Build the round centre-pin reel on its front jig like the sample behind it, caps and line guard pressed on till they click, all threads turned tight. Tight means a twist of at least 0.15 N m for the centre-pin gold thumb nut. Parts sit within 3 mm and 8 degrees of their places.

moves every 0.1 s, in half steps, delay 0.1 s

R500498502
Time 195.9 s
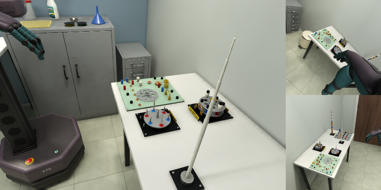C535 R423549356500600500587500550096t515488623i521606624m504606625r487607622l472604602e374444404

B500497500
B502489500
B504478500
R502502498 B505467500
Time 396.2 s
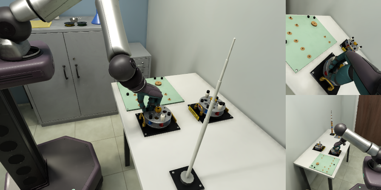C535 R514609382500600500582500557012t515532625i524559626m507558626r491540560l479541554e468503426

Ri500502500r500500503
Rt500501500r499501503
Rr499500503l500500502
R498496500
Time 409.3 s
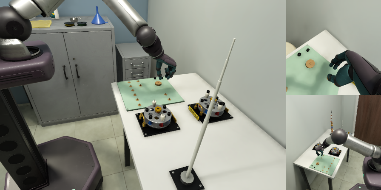C535 R535603438500600500592500540021t515529624i524565626m506565625r490540566l478539559e449498456

R506530635500500500500e474536550
R505538625e480542544
R504546595e491544535
R503546560
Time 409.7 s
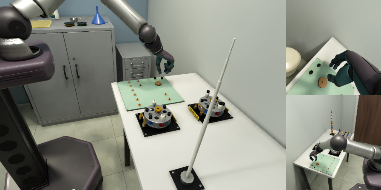C535 R536607459500600500592500540021t515529624i524565626m506565625r490540566l478539559e444503464

R501534530
R499520512
hold
hold
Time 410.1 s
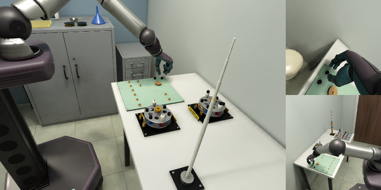C535 R536613467500600500592500540021t515529624i524565626m506565625r490540566l478539559e444507467

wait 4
R500498496
hold
hold
R500514496
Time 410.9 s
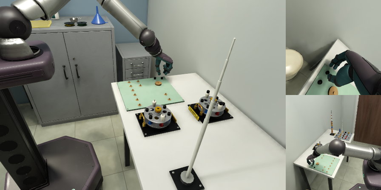C535 R536613467500600500592500540021t515529624i524565626m506565625r490540566l478539559e444508467

R498528496
R498540496
R498538498
R498528498
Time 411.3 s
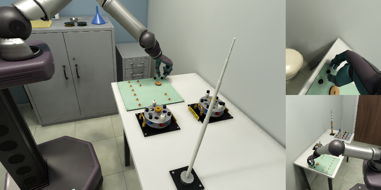C535 R536616467500600500592500540021t515529624i524565626m506565625r490540566l478539559e445510467

hold
hold
Rt500505500i500494500m500495500
hold
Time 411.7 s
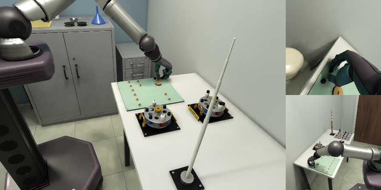C535 R536620467500600500592500540021t515529624i524565626m506565625r490540566l478539559e446512467

Rt500506500i500494500m500495500
Rt500505500i499493500m500495500
Rt500505500i499494500m500495500
Rt500506500i500493500m500495500
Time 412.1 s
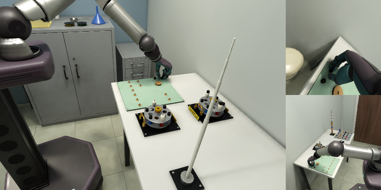C535 R536620467500600500592500540010t515534625i524558626m506559625r490540566l478539559e446512467

Rt500501500i500498499m500494500
Rt500506498i499496498m500498499
R498498498t501508497i498495497m500498498r500500497l501501498
R498480498i499498498
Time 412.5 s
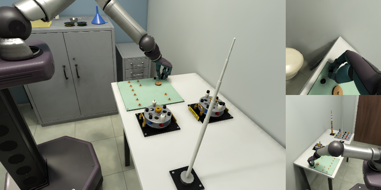C535 R536620467500600500592500540005t515534625i524553627m506555626r490540566l478539559e446512467

R499458492i500499499r500500497l501500497
R499428470t502507498i500500499m500499499r500500497l500500498e483454488
R495412441i500500499l500500498
R492412411i500500499r499501498
